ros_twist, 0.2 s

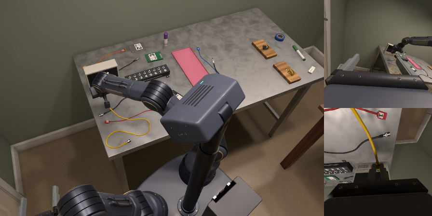R 636 -27 109, 43 -13 -89, 28 96 0, 11. L 291 424 248, 89 -45 -7, -41 -86 30, 110. Base. Camera -185 315 1165, 43 -40 -81, -65 -76 3

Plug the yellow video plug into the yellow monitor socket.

right_twist: {linear: {x: 0.092, y: 0.016, z: -0.160}, angular: {x: 0.03, y: 0.13, z: -0.07}}
right_gripper: {position: 0.000}
left_twist: {linear: {x: 0.000, y: 0.000, z: 0.000}, angular: {x: 0.00, y: 0.00, z: 0.00}}
left_gripper: {position: 0.110}
cmd_vel: {linear: {x: 0.000, y: 0.000}, angular: {z: 0.00}}
